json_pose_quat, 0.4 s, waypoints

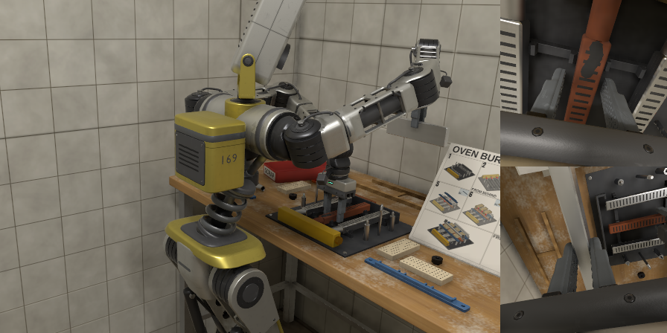R 548 -165 305, 0 0 -100, -100 0 0, 16. L 333 -66 29, 0 0 -100, 0 100 0, 43. Base. Camera -728 -1010 602, 59 75 -29, 79 -61 3
{"right": {"position": [0.548, -0.165, 0.305], "rotation": [0.002, 0.707, -0.707, -0.001], "gripper": 0.016}, "left": {"position": [0.333, -0.066, 0.029], "rotation": [0.001, 0.002, 1.000, 0.002], "gripper": 0.043}, "base": [0.000, 0.000, 0.000]}

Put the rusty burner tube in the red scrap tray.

{"right": {"position": [0.547, -0.165, 0.307], "gripper": 0.000}, "left": {"position": [0.333, -0.065, 0.030], "rotation": [-0.001, 0.002, 1.000, -0.002], "gripper": 0.003}}
